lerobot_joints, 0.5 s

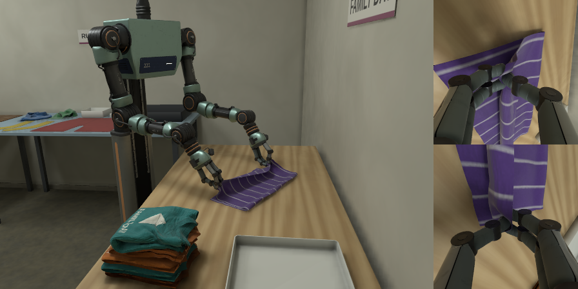R joints 0 -8 88 0 -55 0, 550 -163 59, 56 11 -82, 83 -7 56, 0, tips 0 -2 142, 12 5 145, -12 5 144. L joints 7 -3 80 5 -53 169, 583 192 49, 56 -11 -82, 81 -13 57, 0, tips 0 3 141, 12 -7 144, -12 -7 144. Torso joints 856. Base. Camera 1266 -1115 565, -57 77 -28, 81 59 -3
{"right_j1.pos": 0.4, "right_j2.pos": -7.9, "right_j3.pos": 88.3, "right_j4.pos": -0.3, "right_j5.pos": -54.5, "right_j6.pos": -0.2, "right_grip.pos": 0, "right_thumb_x.pos": 0.0, "right_thumb_y.pos": -2.1, "right_thumb_z.pos": 141.6, "right_index_x.pos": 11.5, "right_index_y.pos": 5.3, "right_index_z.pos": 144.8, "right_middle_x.pos": -11.5, "right_middle_y.pos": 4.6, "right_middle_z.pos": 144.4, "left_j1.pos": 6.8, "left_j2.pos": -2.9, "left_j3.pos": 79.8, "left_j4.pos": 4.7, "left_j5.pos": -52.6, "left_j6.pos": 168.6, "left_grip.pos": 0, "left_thumb_x.pos": 0.0, "left_thumb_y.pos": 3.2, "left_thumb_z.pos": 140.9, "left_index_x.pos": 11.5, "left_index_y.pos": -7.0, "left_index_z.pos": 144.5, "left_middle_x.pos": -11.5, "left_middle_y.pos": -6.6, "left_middle_z.pos": 144.3, "t1.pos": 856.3, "forward.pos": 0.0, "left.pos": 0.0, "turn_left.pos": 0.0}

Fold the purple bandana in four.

{"right_j1.pos": 0.8, "right_j2.pos": -7.8, "right_j3.pos": 85.9, "right_j4.pos": -0.4, "right_j5.pos": -54.8, "right_j6.pos": 0.3, "right_grip.pos": 0, "right_thumb_x.pos": 0.0, "right_thumb_y.pos": 13.7, "right_thumb_z.pos": 131.9, "right_index_x.pos": 11.5, "right_index_y.pos": -9.5, "right_index_z.pos": 137.5, "right_middle_x.pos": -11.5, "right_middle_y.pos": -8.7, "right_middle_z.pos": 137.6, "left_j1.pos": 7.4, "left_j2.pos": -2.5, "left_j3.pos": 78.0, "left_j4.pos": 5.2, "left_j5.pos": -54.0, "left_j6.pos": 168.8, "left_grip.pos": 0, "left_thumb_x.pos": 0.0, "left_thumb_y.pos": -10.7, "left_thumb_z.pos": 132.7, "left_index_x.pos": 11.5, "left_index_y.pos": 6.3, "left_index_z.pos": 138.0, "left_middle_x.pos": -11.5, "left_middle_y.pos": 6.8, "left_middle_z.pos": 137.4, "t1.pos": 856.3, "forward.pos": 0.0, "left.pos": 0.0, "turn_left.pos": 0.0}
